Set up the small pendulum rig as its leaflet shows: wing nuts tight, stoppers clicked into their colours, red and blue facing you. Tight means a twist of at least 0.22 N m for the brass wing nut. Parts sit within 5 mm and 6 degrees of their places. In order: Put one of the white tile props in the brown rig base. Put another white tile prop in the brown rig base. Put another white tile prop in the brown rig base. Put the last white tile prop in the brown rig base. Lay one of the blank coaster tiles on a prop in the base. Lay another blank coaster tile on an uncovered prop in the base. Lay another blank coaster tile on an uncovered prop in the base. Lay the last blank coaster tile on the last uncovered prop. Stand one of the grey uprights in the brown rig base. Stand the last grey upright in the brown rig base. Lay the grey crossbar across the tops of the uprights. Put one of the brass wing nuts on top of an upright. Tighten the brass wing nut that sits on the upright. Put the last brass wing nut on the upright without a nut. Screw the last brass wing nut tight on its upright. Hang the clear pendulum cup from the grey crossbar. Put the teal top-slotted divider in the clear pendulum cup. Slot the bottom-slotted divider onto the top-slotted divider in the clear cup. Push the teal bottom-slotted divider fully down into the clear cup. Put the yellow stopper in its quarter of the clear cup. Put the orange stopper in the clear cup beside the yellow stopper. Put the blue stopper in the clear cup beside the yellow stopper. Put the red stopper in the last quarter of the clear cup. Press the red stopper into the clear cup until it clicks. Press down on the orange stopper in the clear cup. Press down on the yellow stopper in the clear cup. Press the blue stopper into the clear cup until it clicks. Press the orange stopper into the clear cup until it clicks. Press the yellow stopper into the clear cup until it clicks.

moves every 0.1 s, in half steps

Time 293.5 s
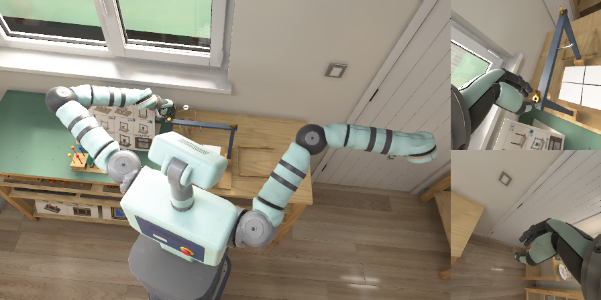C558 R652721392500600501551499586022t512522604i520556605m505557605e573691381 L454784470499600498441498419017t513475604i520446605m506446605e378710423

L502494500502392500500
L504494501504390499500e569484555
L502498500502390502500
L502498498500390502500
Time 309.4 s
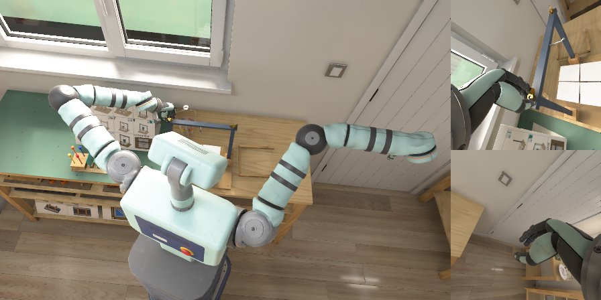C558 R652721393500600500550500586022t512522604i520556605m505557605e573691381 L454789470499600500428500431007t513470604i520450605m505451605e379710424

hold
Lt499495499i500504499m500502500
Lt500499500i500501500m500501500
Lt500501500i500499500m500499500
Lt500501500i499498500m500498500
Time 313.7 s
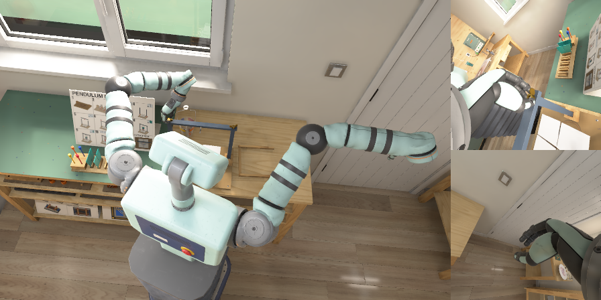C558 R652721392500600501551500586022t512522604i520556605m505557605e573691381 L454789471500600500570500571006t513469603i520451605m504451604e416721448

L497496496500592500500t502484494i498509497m500507497
L497496496502604500500t501485494i498508497
L497496496502604500500t501488495i499507497m500505498e493472491
L498496498500604500500t500492497i499505498m501502499
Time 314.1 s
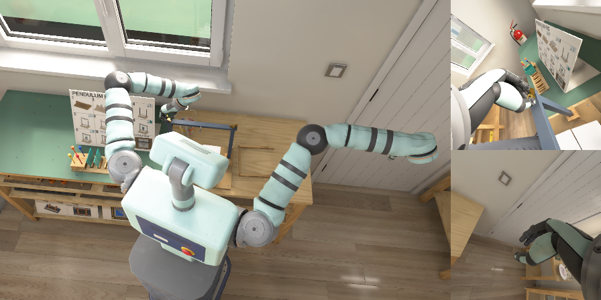C558 R653721392500600501550500586022t512522604i520556605m505557605e573691381 L454789470500600500600500500007t514470604i520450605m505451604e417713447

L498496498500606500500t499494498i500504499m501501500
L496496499500606500500i499505499
L496496499500604500500t499491497m500502499
L498498498500604498500t498491497
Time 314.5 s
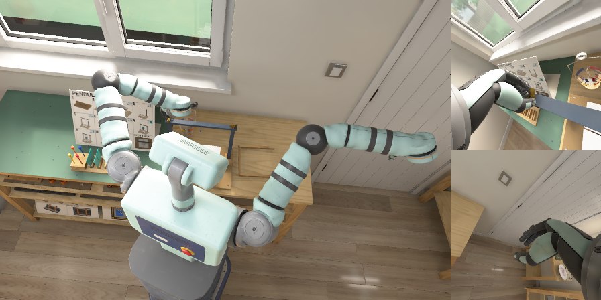C558 R652721392500600501550500586022t512522604i520556605m505557605e573691381 L454789471499600500569500427008t514471604i520450605m505451604e409708443

L498498498500604498500t498492498i500504498
L496496499500604498500t498493498
L496496499500606498500
L498498498500606498500t499492497i499505498
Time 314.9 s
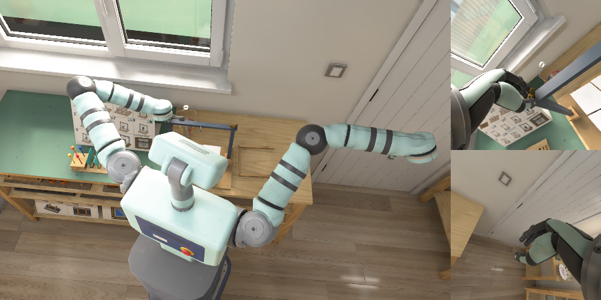C558 R652721392500600501550500586022t512522604i520556605m505557605e573691381 L454789470499600500494500400008t513471604i520450605m505451604e391708434

L498498500500604498500t499495499i499503500m500501500
L498498498498604498500t500499500i500501500m500501500
L498496500498588498500t500501500i500499500m500499500
L499496504499546496500t500502500i500498500m500498500
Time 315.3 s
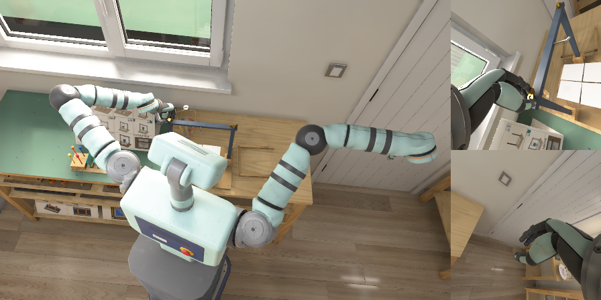C558 R652721392500600501551499586022t512522604i520556605m505557605e573691381 L454789470499600500432499427010t514473604i520449605m505450605e380710425

Lt499502500i500498500m500497500
L498496500500500498500i500498500m500497500
Lt500501500
hold
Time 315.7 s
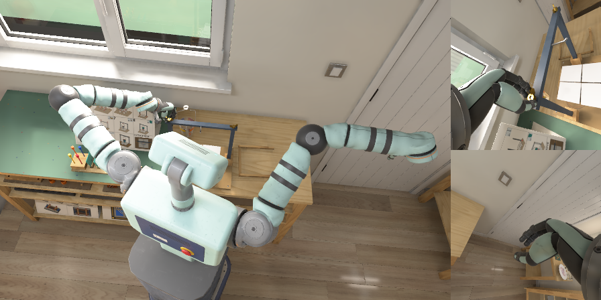C558 R652721392500600501550500586022t512522604i520556605m505557605e573691381 L454789471500600500430500428015t513474604i520447605m505447605e379710424

L499490496t500501500m500499500
L500472498t500501500
L500466498500482500500t500501500i500499500e501486494
L499478496498440502500m500499501
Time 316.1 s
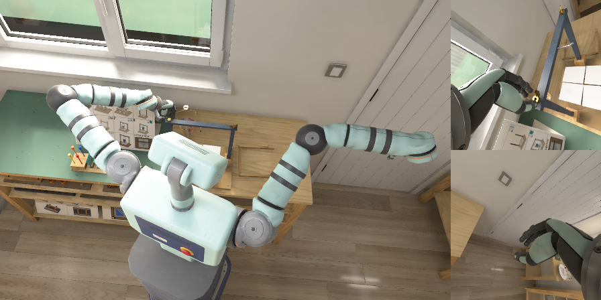C558 R652721392500600501550499586022t512522604i520556605m505557605e573691381 L454784470500600499439499421016t513475604i520446605m505446605e379709423

L500490498500404502500t500501500
L502496500502392500500
L504498499502390500500e579480555
L502498500502390502500
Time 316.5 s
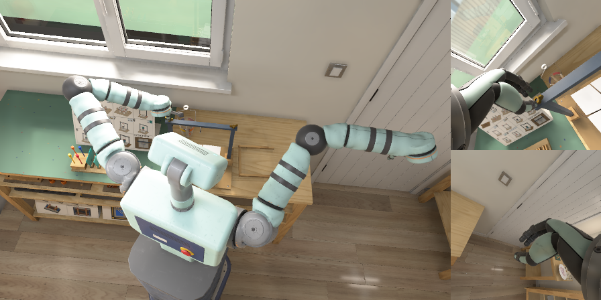C558 R652721392500600501551499586022t512522604i520556605m505557605e573691381 L454784471501600499516499401018t513476604i520446605m505445606e390706432

L500496498500390502500
L499496496500390502500
L499498496501390504500
L499498496501390504500
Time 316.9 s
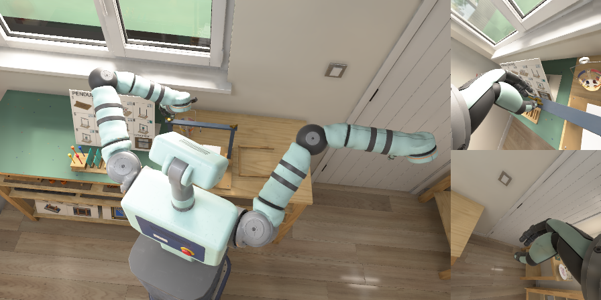C558 R652721392500600501551499586022t512522604i520556605m505557605e573691381 L454783471500600500584500445018t513476604i520445605m505445606e408704441

L499498496500390502500
L500498498500390500500
L500500498498392500500
L498498498498392500500
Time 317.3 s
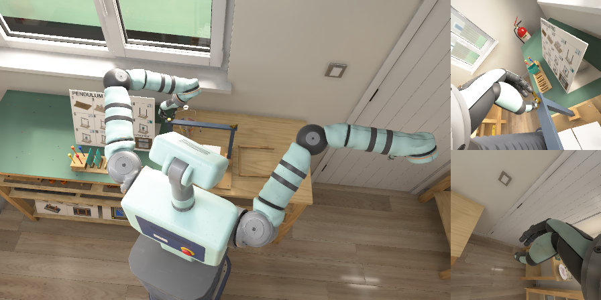C558 R652721392500600501550499586022t512522604i520556605m505557605e573691381 L454783471500600500596500526018t513476604i520445605m505445606e418709445

L498498498500392500500
L497498496500392502500
L497506496500410500500
L496524499500452500500
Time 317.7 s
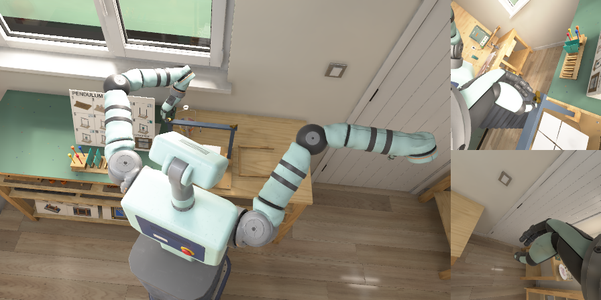C558 R652721392500600501550499586022t512522604i520556605m505557605e573691381 L454785471500600500555500583018t513476604i520445605m505445606e415718447

L496532499
L499518496
hold
hold
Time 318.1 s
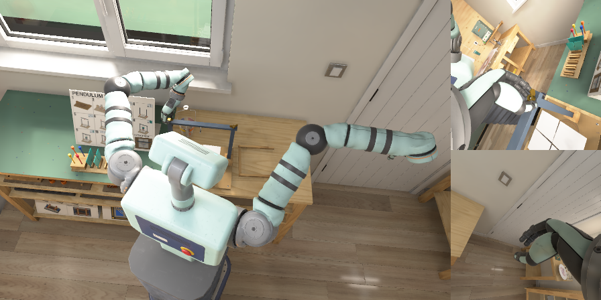C558 R652721392500600501550499586022t512522604i520556605m505557605e573691381 L454789470500600499554501584018t513476604i520445605m505445606e415721448

Lt500496500i500504500m500504500
L498498498t500493498i499504499m500504498
Lt500499500i500501500m500502500
Lt500498499i500502499m500502499
Lt501486495i499507498m500507497
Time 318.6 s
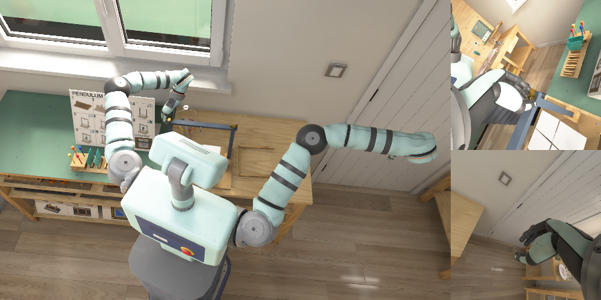C558 R652721392500600501550499586022t512522604i520556605m505557605e573691381 L454789470500600500554501584010t513472604i520449605m505449605e415721448

Lt502482493i499509497m500509496
L500496498500516500500t502485495
L498496498500560500500t502482493i498508497m499509496
L497496496502596498500t502480492i498509497m499509496
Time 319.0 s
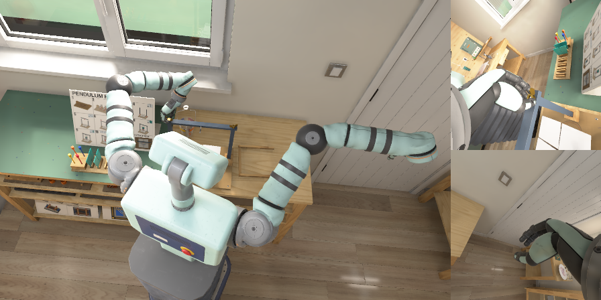C558 R652721392500600500551500586022t512522604i520556605m505557605e573691381 L454789471500600500577500564007t514470603i519451604m505451604e417719448

L499496496500608500500
L497496496500608500500t501480491i499511496m499509496
L498496498500608500500t501480492
L496496499500608500500t500483493i498509497m500508497
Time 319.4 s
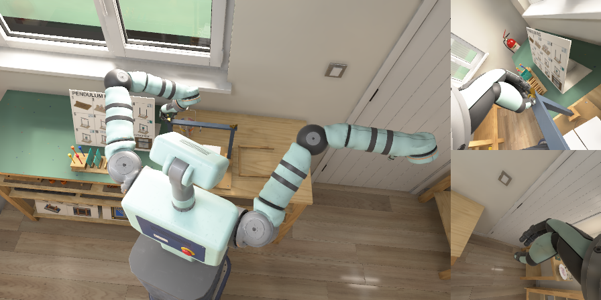C558 R653721392500600501550500586022t512522604i520556605m505557605e573691381 L454789470500600499599500486006t514470603i521450605m504452604e418710446

L496498499500608500500t500486495i498507498m500505498e459476484
L496498499500606498500t499489496i498506498m500503499
L496498499500608498500t498492497i499505498m500501499
L498498498500608498500t498495499i500504499m501500500
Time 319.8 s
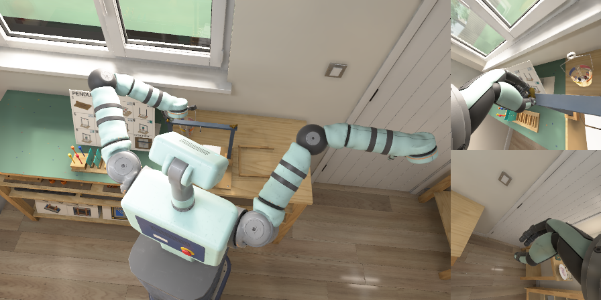C558 R652721392500600501550500586022t512522604i520556605m505557605e573691381 L454789470499600499556500417007t514470604i520450605m505452604e407706441

L498498498500608498500
L496498501500608498500t498493498i499505499m500502500
L496498499500608498500t498494498i499504499m500501500
L498498498500608498500t498496499i499503499
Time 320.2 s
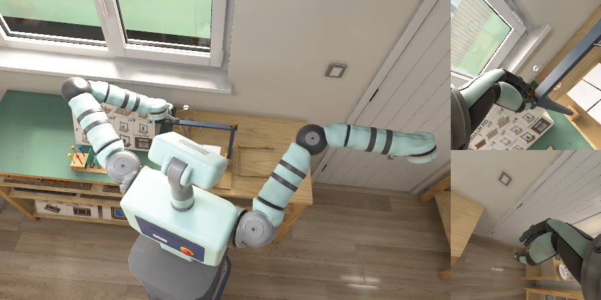C558 R652721392500600501550499586022t512522604i520556605m505557605e573691381 L454789470498600499476499403008t513471604i520450605m505451605e388708431

L498500498498608498500t498498499i500502499m500499500
L496498501499590496500t498499499i500501499
L499496504499548494500
Lt499496499i500503499m500501500
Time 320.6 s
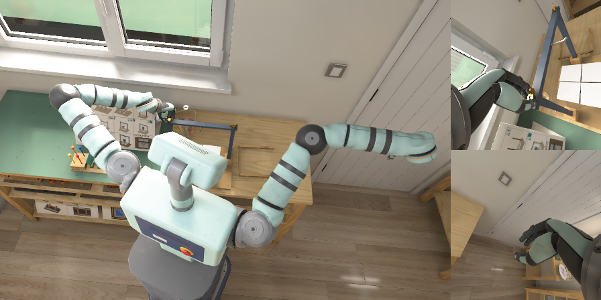C558 R652721392500600501551499586022t512522604i520556605m505557605e573691381 L454789470500600500430499429010t512472604i520449605m505450605e380709425

Lt500491497i499506498m500503498
L500496498500498500500t501485495i499508498m500507497
Lt501484494i498508497
Lt501486495m500505498
Lt500490497i499506498m500504499
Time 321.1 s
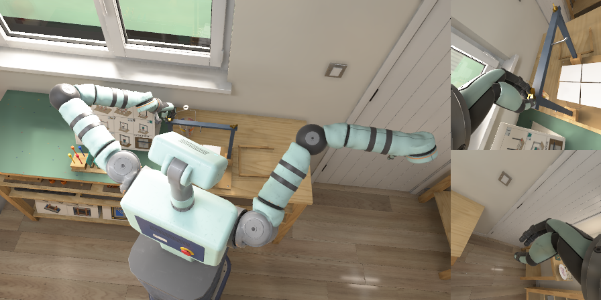C558 R652721392500600501550499586022t512522604i520556605m505557605e573691381 L454789471500600499431499428008t512471604i520450605m505452605e380709425

Lt500494498i500504499m500502499
Lt500499500i500501500m500501500
Lt500501500i500499500m500499500
Lt500501500i500498500m500498500
Lt500501500i500498500m500498500
Lt500501500i500498500m500498500
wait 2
Lt500501500i500499500m500498500
Lt500502500m500497500
L499490496i500499500
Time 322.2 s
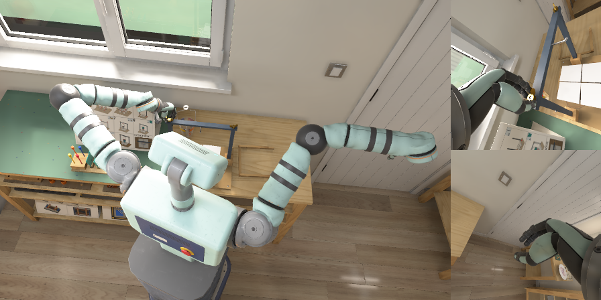C558 R652721392500600501550499586022t512522604i520556605m505557605e573691381 L454789471500600499431499428015t512474604i520446605m505447605e380709425

L499472496
L499464496500482500500
L497478496500440500500
L500492498500406500500
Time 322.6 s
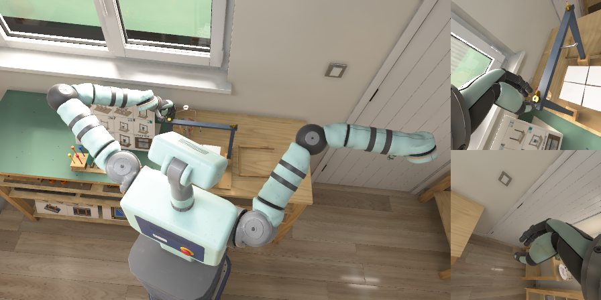C558 R652721392500600501551499586022t512522604i520556605m505557605e573691381 L454784470500600499447499415017t512475604i520446605m505446605e380708424

L502496500502392502500
L502496500502390502500
L502496500502390502500
L502496500500390502500
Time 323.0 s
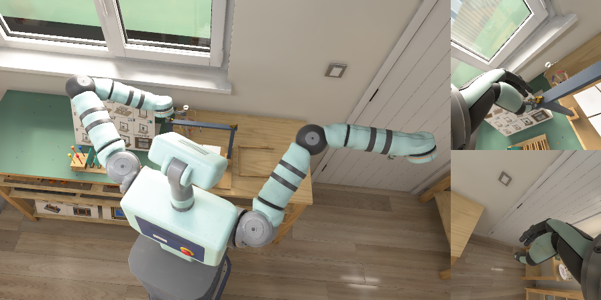C558 R652721392500600501551499586022t512522604i520556605m505557605e573691381 L454784471501600499526499403017t512475604i520446605m505446605e394705435

L502498498500390502500
L499498496500390502500
L499498496500390502500
L499498496500390502500
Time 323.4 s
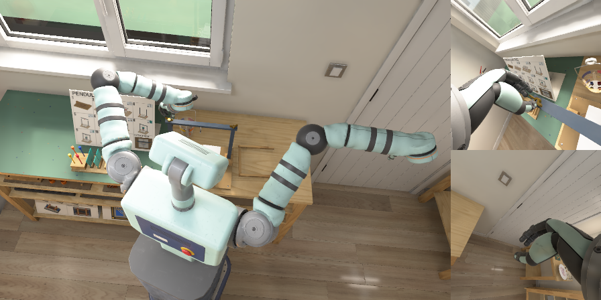C558 R652721392500600501550499586022t512522604i520556605m505557605e573691381 L454784471501600500589499455017t512475604i520446605m505446605e411706443

L499498496498390502500
L498498498498390502500
L498498498500392502500
L498498498500392500500
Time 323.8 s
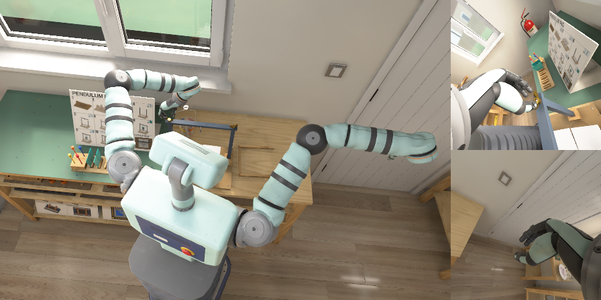C558 R653721392500600501550499586022t512522604i520556605m505557605e573691381 L454784470500600500593500537017t512475604i520446605m505446605e418712446

L498498498500394500500
L495506497500410500500
L495524497500452500500
L498532498
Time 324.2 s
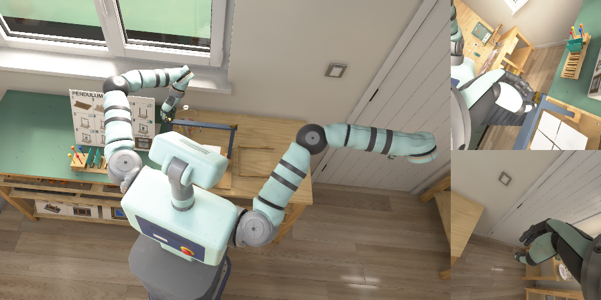C558 R652721392500600501550499586022t512522604i520556605m505557605e573691381 L454786470500600499554501584017t512475604i520446605m505446605e415721448

L500518498
hold
hold
Lt501496500i500504500m500504500
